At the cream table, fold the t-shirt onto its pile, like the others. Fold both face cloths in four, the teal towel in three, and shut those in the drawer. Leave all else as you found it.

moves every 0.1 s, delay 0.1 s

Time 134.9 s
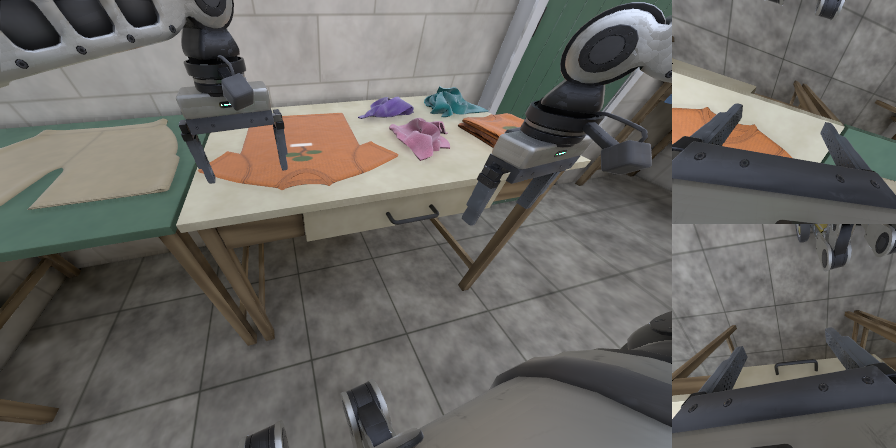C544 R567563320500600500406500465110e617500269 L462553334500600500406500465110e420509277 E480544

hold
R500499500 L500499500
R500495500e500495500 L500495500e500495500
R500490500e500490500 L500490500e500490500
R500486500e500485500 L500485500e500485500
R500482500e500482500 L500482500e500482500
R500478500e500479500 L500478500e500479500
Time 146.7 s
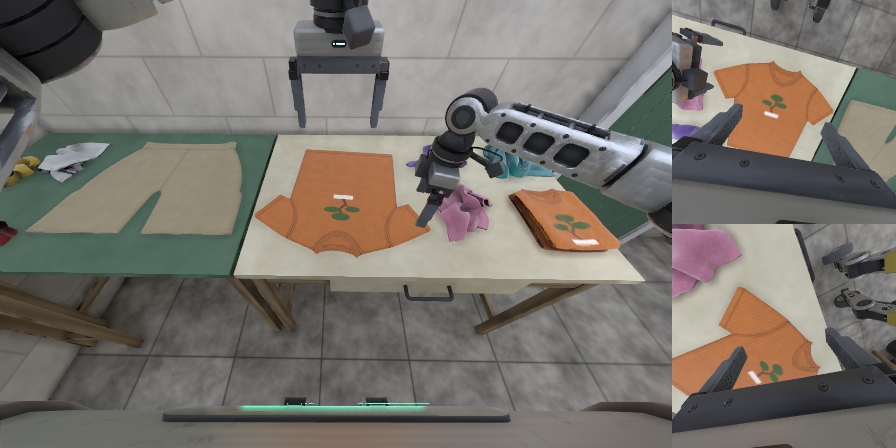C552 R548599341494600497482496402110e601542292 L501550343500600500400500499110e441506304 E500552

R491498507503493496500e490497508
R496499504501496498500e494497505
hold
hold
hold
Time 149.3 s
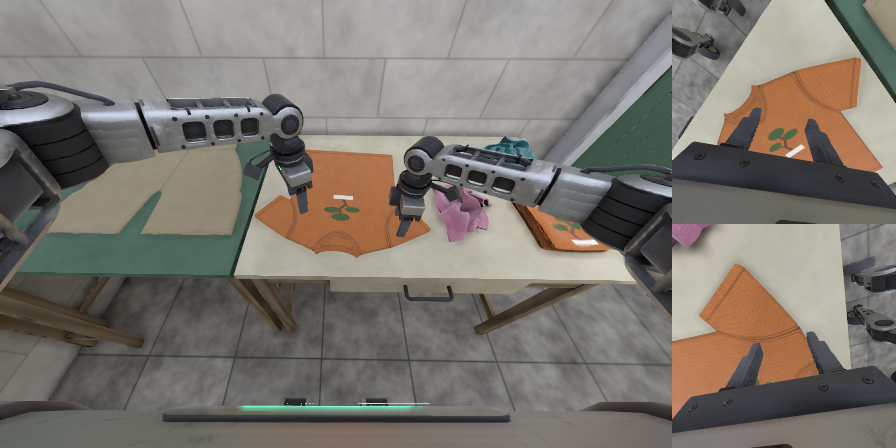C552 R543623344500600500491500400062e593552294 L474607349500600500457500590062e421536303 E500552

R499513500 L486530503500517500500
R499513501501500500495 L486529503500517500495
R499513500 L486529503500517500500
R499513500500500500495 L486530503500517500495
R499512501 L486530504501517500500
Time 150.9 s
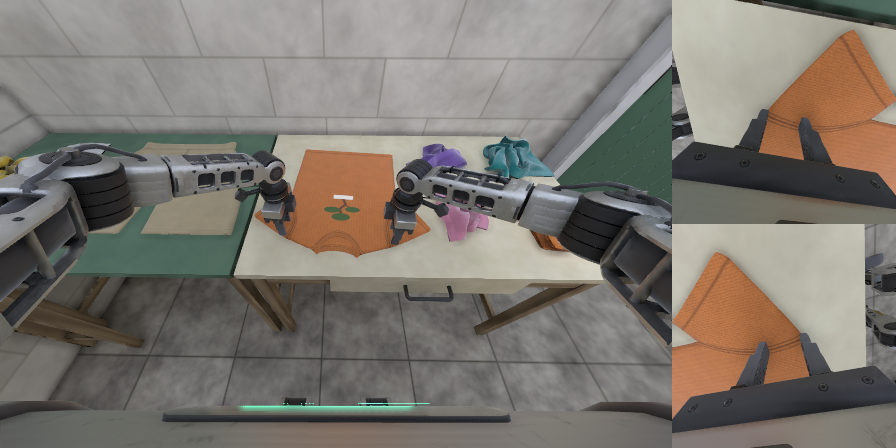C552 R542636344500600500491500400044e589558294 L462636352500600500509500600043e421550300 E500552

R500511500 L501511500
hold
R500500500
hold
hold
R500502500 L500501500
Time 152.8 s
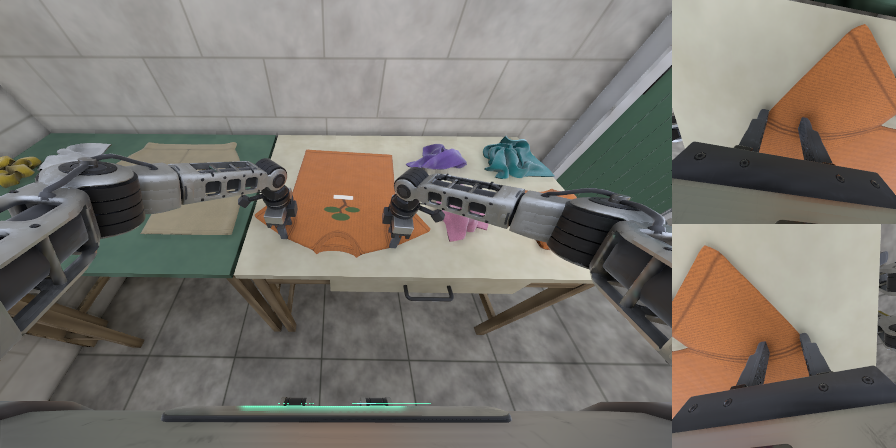C552 R542640345500600501491501400044e587560293 L462640352500600500509500600043e423552300 E500552

R500503500499500500494 L500503500500500500495
hold
R500504499 L499503499
hold
R500504499500500500496 L499504499499500500496
hold
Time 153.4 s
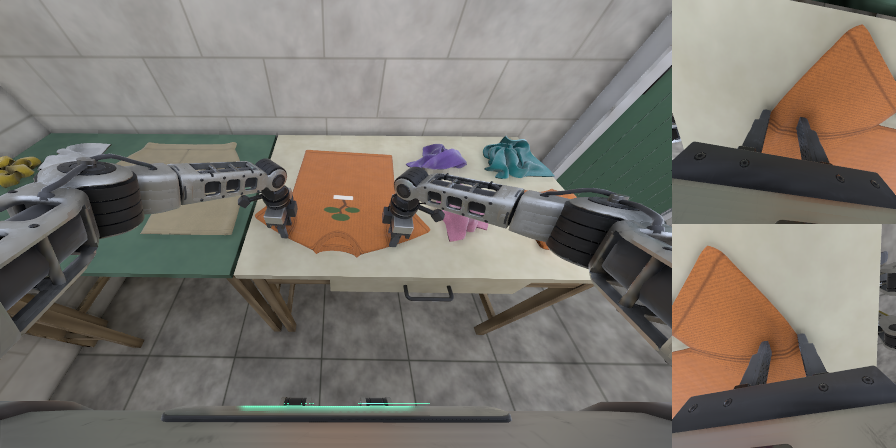C552 R542640345500600501491501400034e587560294 L462640352500600501509499600035e423552300 E500552

R500504498499500500495 L499504498499500501495
hold
R500504499499500499495 L500504499499500500495
hold
R501504498499500500496 L500504498499500500496
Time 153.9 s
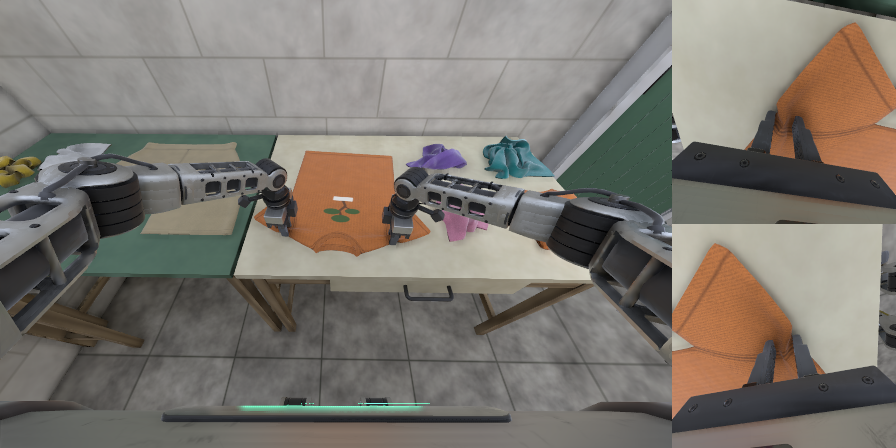C552 R542640345500600501491501400025e587560294 L462640352500600501509499600025e423552300 E500552

hold
R501504498499500500495 L499504498499500500494
hold
R500505498499500500495 L499504499499500500496
hold
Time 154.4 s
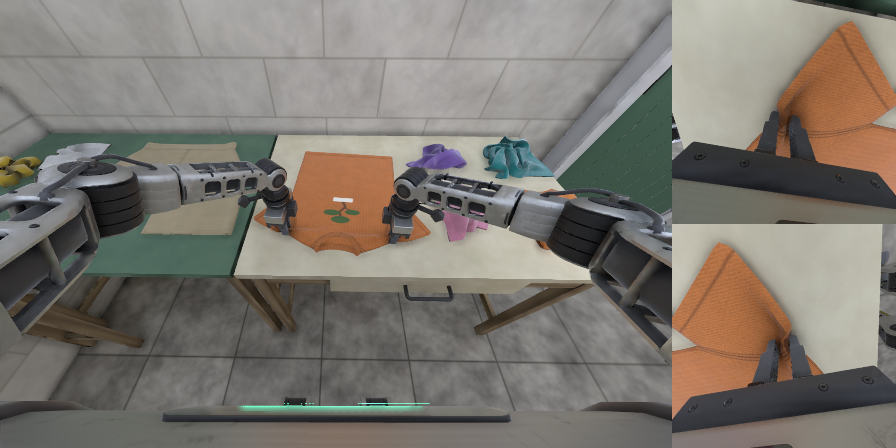C552 R542640345500600501491501400012e587560294 L462640352501600501510499600012e423552300 E500552

R500504498499500500496 L499504498499499501496
hold
R501505498499500500497 L499504498499500500497
hold
R501504498
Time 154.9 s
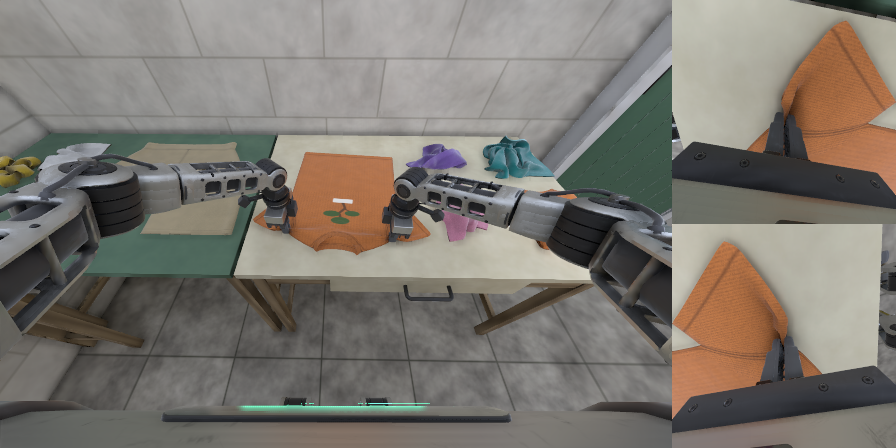C552 R542640345500600501491501400004e587560294 L462640352500600501509499600004e423552300 E500552

hold
hold
R501504499499500499490 L499504499499500501490
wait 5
L500503499
hold
hold
R501496498500499500500 L500495497500499500500
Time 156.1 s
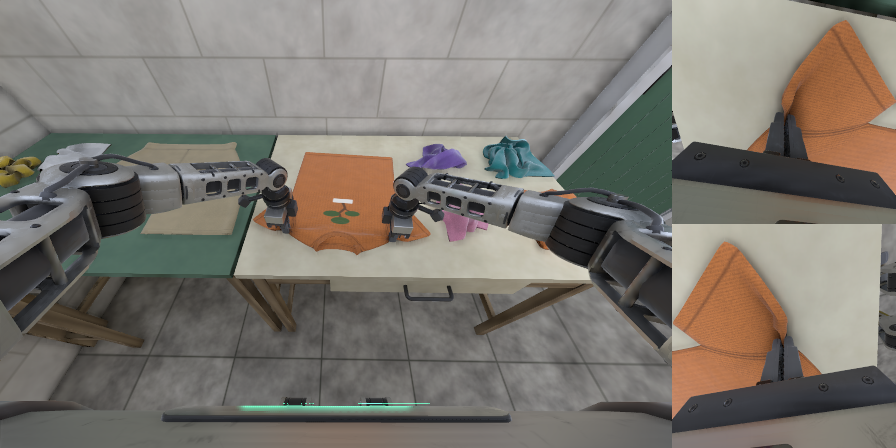C552 R542640345500600501491501400004e587560294 L462640352500600500509500600003e423552300 E500552

R502486498 L500485494
R502472499500498500500 L499472493501498500500
R502462499501498500500 L500463491501497500500
R502459498501497500500 L500459491501497499500
R503459498501497500500 L500459490501497499500e482477497
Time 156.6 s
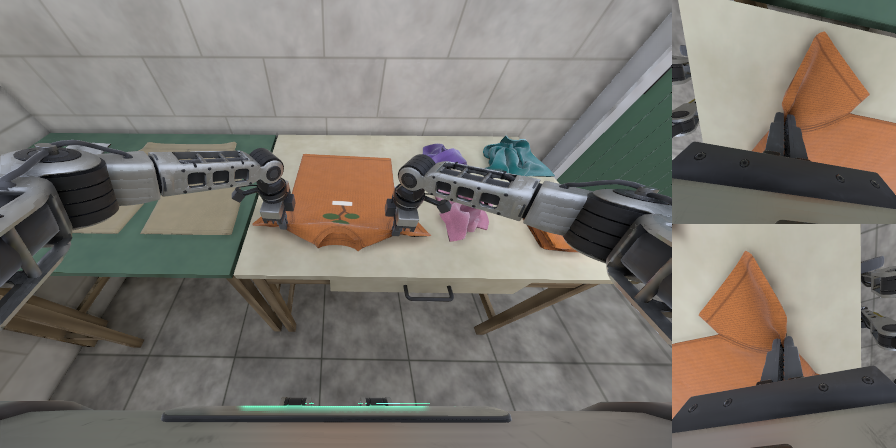C552 R543627344500600502494502400004e593554293 L462627348500600502506498600003e414544299 E500552

R502460497501497500500 L500460489501497500500e483476496
R501460496501498500500 L500461489501497500500e487478497
R501460496501498500500 L500461489501498500500
R501460496502498499500 L500460489502498500500
R500461494503499499500 L500461487503499500500
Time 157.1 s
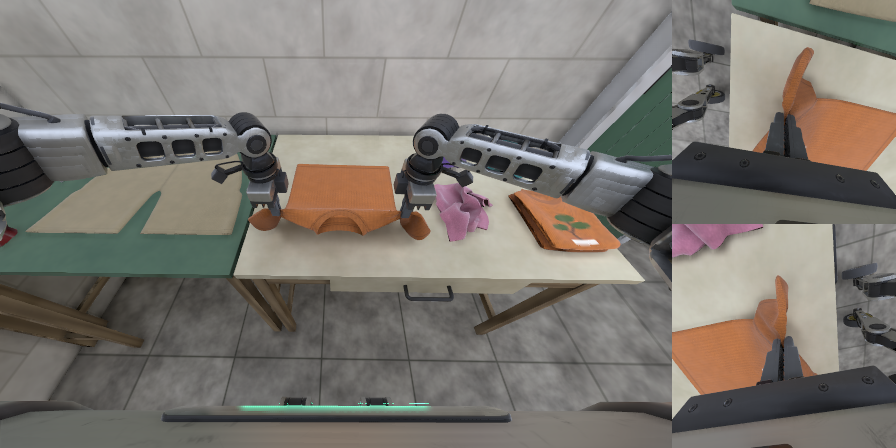C552 R544605342500600505499505400004e599545292 L462605343500600505501495600003e406532296 E500552

R500461492505500500500e510481497 L500461487504500500500
R500461489505500500500 L500461487504500500500
R500461487505500500500 L500460487504500500500
R500461486505500500500 L499461487505500500500e490481491
R500461485504500500500 L499461487505500500500e492479491
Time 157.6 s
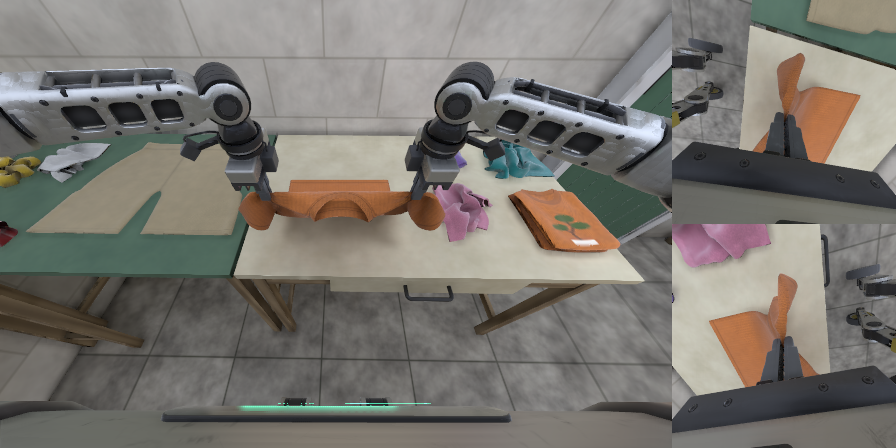C552 R543584337500599514499514401004e604536290 L462583336501599514501486599003e399522291 E500552

R500461484504500500500 L500462486504500500500
R500462483504500500500 L500462485504500500500
R500462483505500499500 L500462484505500500500
R500462482505500499500 L500462484505499500500
R500463482506500500500 L500463483506499500500
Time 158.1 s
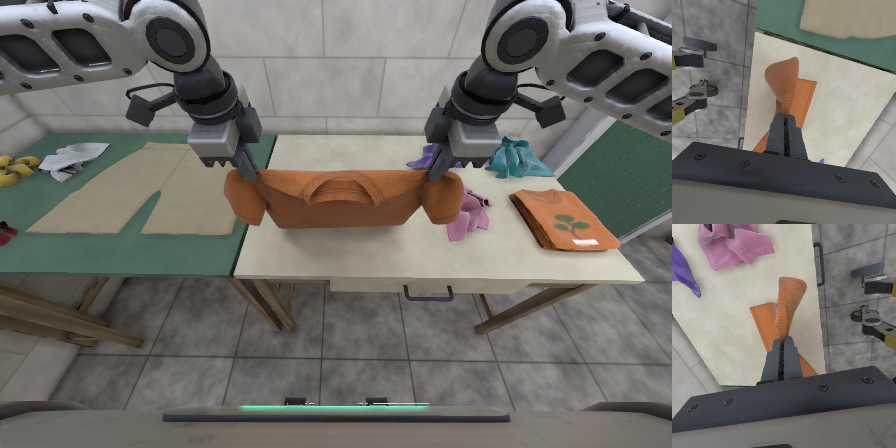C552 R543562327500597523500523403004e607527288 L462562327501597523500477597003e395513286 E500552

R500463482507500500500e505475493 L499463483507500501500
R500464481507500500500e506469490 L499463481507500501500
R499464480507500500500e506470489 L500464480508500500500
R500465479508500500500e504472488 L500465480508500500500
R500464479508500500500e504471486 L500465479508500500500
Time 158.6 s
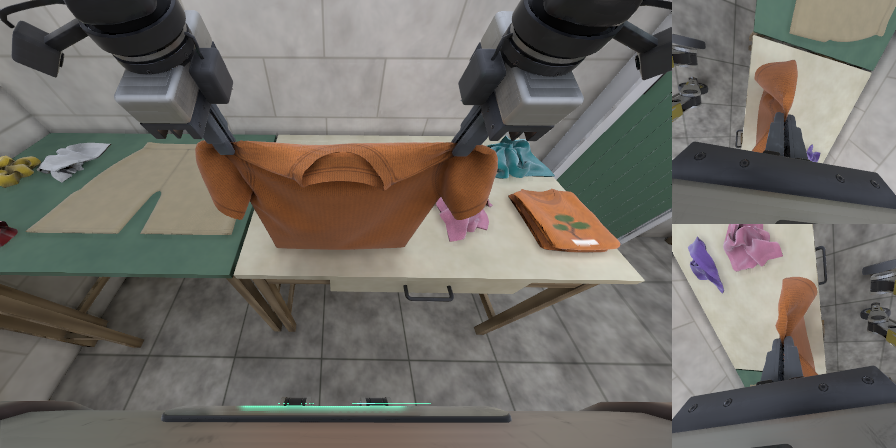C552 R543542317500593536499536407004e610513282 L462542317500593536500464593003e393504280 E500552

R500465478508500500500e502471485 L500465477508500500500
R500467478508500500500e502472483 L499467477508500500500
R500473481506500499500e502476485 L499473481506500500500
R500481486504500499500e500484490 L500481487504500500500
R500490494502500500500 L500490494
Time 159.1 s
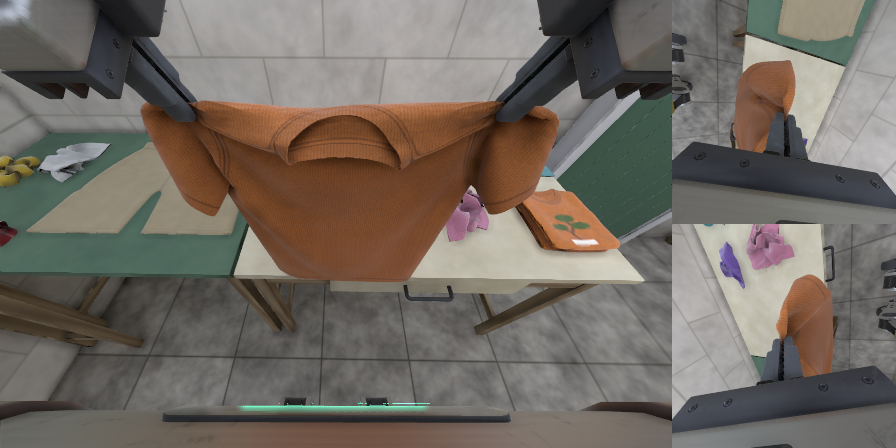C552 R543526306501588548500548412004e611500275 L462525306500587549500451587003e392496274 E500552

R500497499
hold
hold
hold
R500503500 L500503500
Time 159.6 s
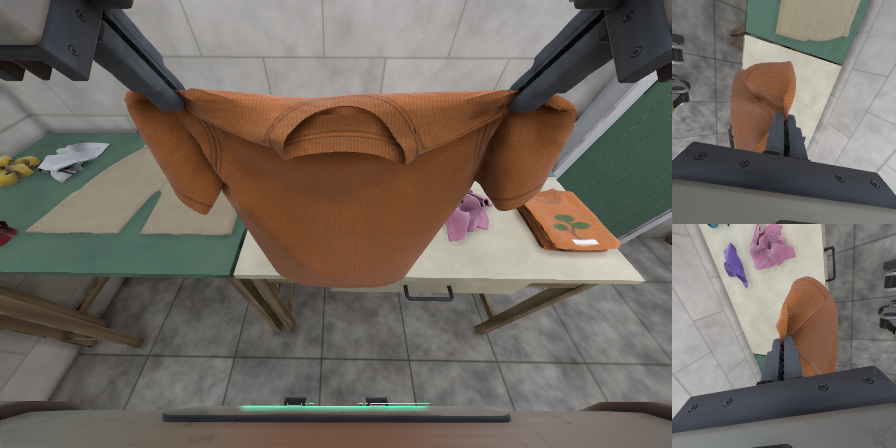C552 R543524305500587549499549413004e611499275 L462524305500587549500451587003e392496274 E500552

R500509500e500509500 L500509500e500506498
R500517500e500517499 L500517500e500515497
R500523500e500523499 L500523500e500522499
R500527500e501525500 L500527500e499525501
R500526500e501524500 L500526500e499524501
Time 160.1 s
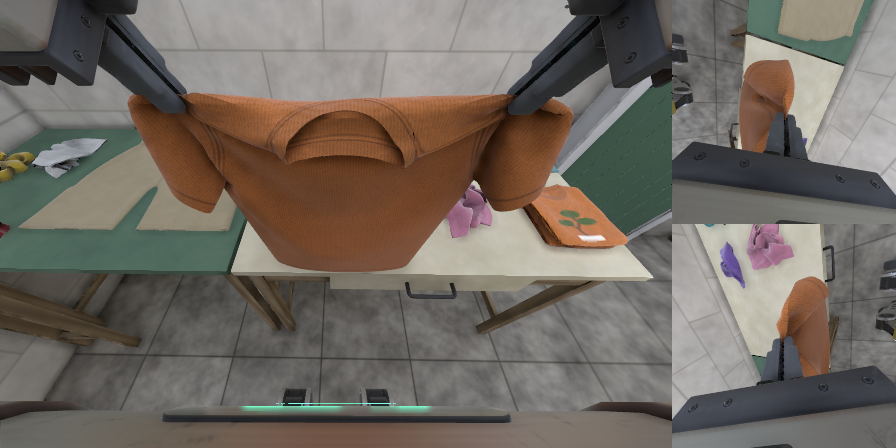C552 R543525305500587549499549413004e612501275 L462524305500587549500451587003e392497274 E500552

R500523500e501522500 L500523500e499522500
R500520500e500521500 L500521500e500521500
R500520500e500522500 L500520500e500521500
R500521500e500522500 L500520500e500522500
R500518500e500520500 L500518500e500520499
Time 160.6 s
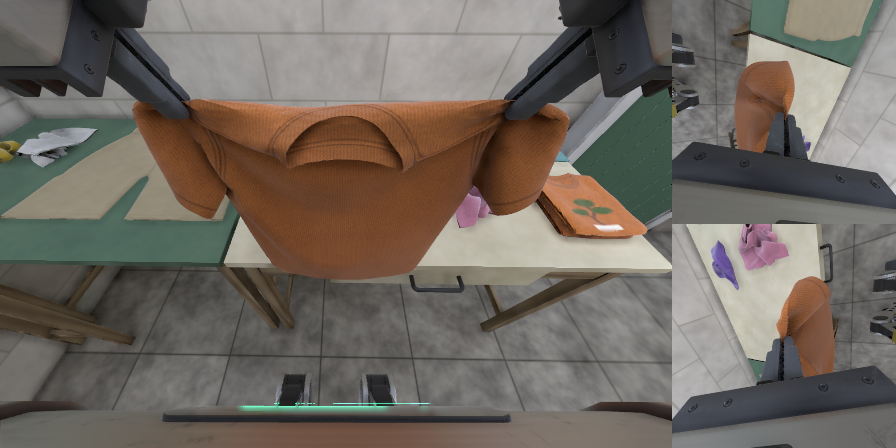C552 R543525305500587549499549413004e612501275 L462525305500587549500451587003e392497274 E500552

R500511500e499515499 L499512500e500515499
hold
hold
hold
L500501500
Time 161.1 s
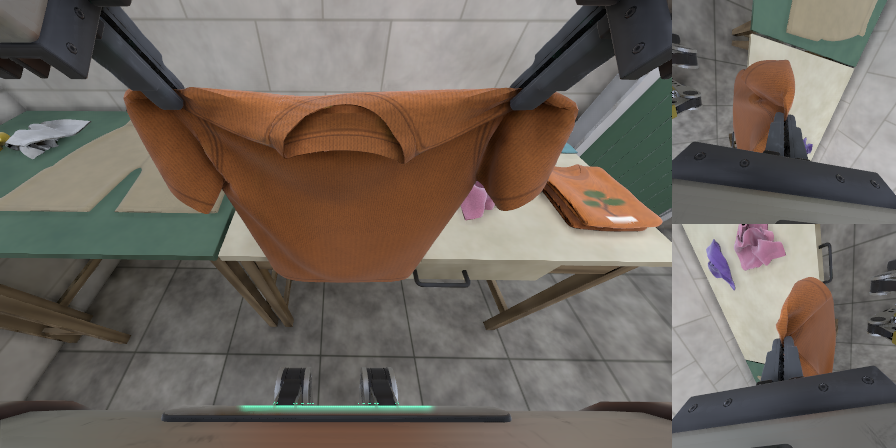C552 R543524305500587549500549413004e611499274 L462523305500587549500451587003e392495273 E500552

hold
R501502500 L500502500
R501509502498500500500 L500508502498500500500
R500517504496500500500 L500517504496500500500
R500527508493500500500 L500527508493500500500
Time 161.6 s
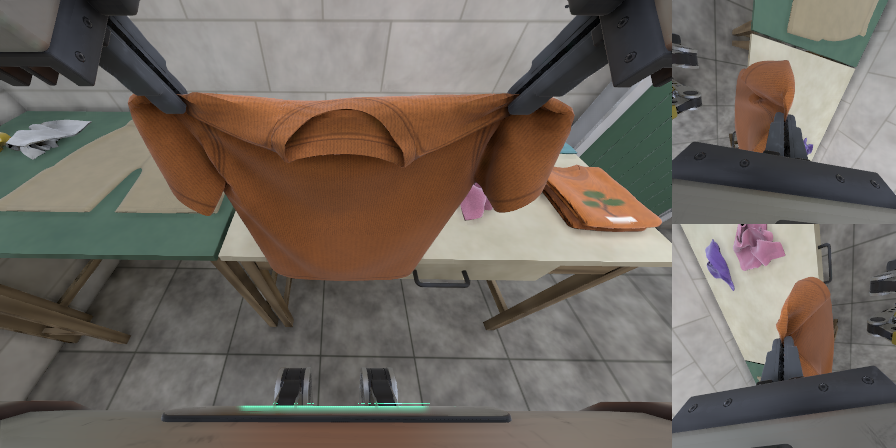C552 R543526306500588547499547412004e612501275 L462526306500588547500453588003e392497275 E500552

R500534510490500500500 L501534510490500500500
R501536512489500500500 L501537512489500500500
R501536514490499500500 L501536513490500501500
R500535515492500500500 L500535515492500500500
R500534515493500500500 L500534516493500500500e502515509
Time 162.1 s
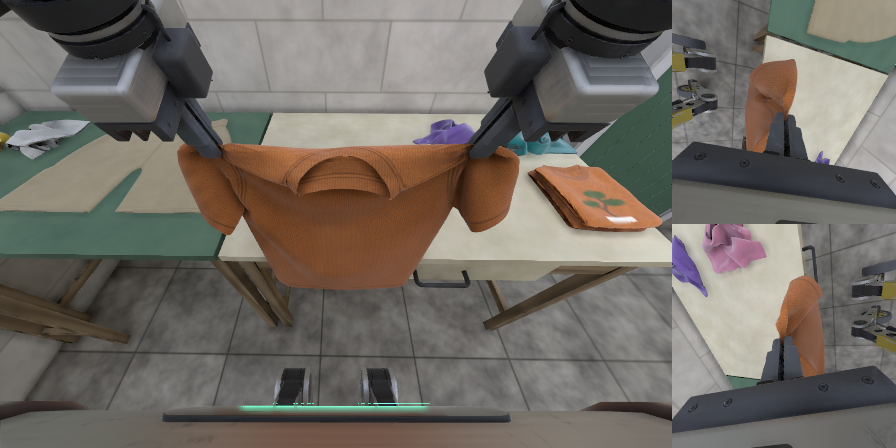C552 R544545312500595531500531405004e612510280 L462544312500595531501469595003e393506281 E500552

R500534517494500500500 L499534518493499500500e503514509
R500534519494500500500 L500533519494500500500e506513510
R501533521493500500500 L500533520494500500500
R501532522493500500500e494510509 L500532522494500500500
R500531523494500500500e491510511 L500532524494500500500
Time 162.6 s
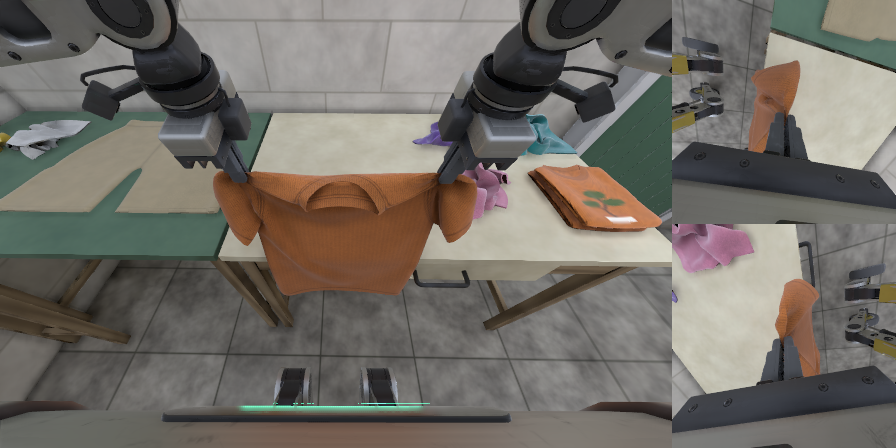C552 R544563322500598518500518402004e609518285 L462563322500598518500482598003e395514286 E500552

R500529524495500500500 L500530524494500500500
R500524520495500500500 L500524520495500500500
R501517515496500500500 L500516515497500500500
R501508508 L499508508
R500502502
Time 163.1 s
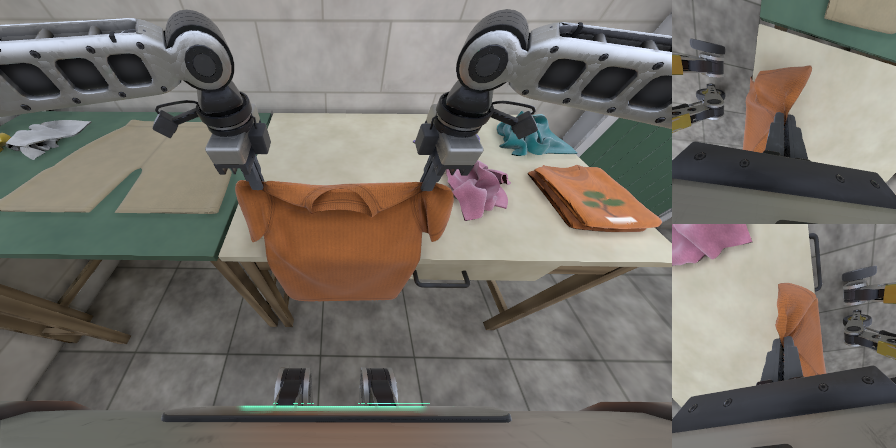C552 R544576332500600509500509400004e605523290 L462576332500600510500490600003e400520291 E500552

hold
hold
L500500500499500500500
hold
hold
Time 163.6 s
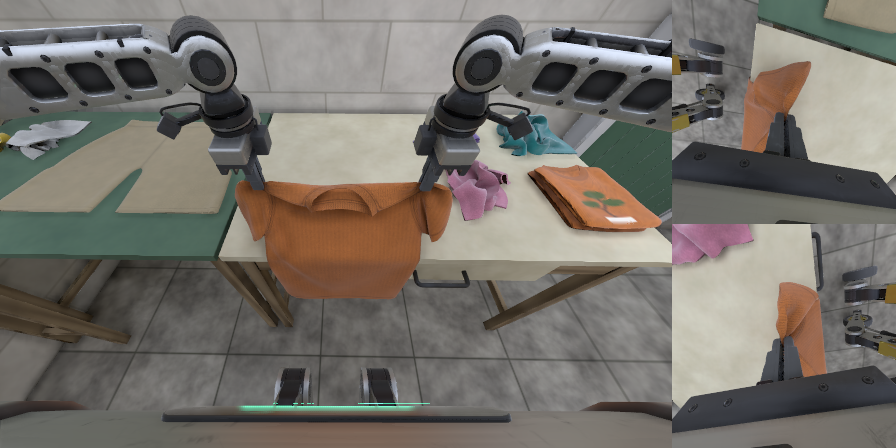C552 R543576332500600509500509400004e605523290 L462576333500600509500491600003e400520291 E500552

hold
hold
hold
hold
hold
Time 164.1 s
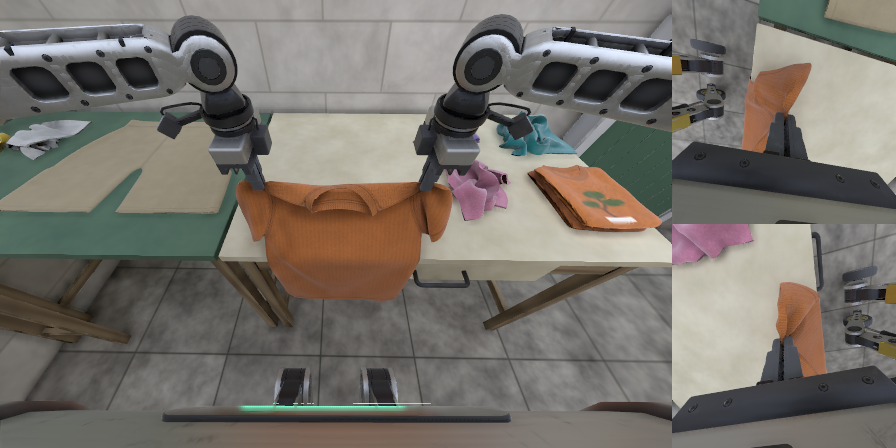C552 R543576332500600509500509400004e605523290 L462576333500600509500491600003e400520291 E500552

hold
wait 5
B504500500
B514500500
B528500499
B543500499
